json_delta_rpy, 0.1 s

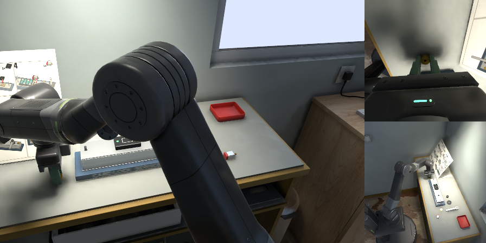R 532 367 23, 0 0 -100, 100 0 0, 22. Base. Camera -51 255 587, 76 -29 -58, -31 -95 7

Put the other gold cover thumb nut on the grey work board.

{"arm": {"position": {"x": 0.6, "y": -0.3, "z": -0.3}, "grip": 0.53}}
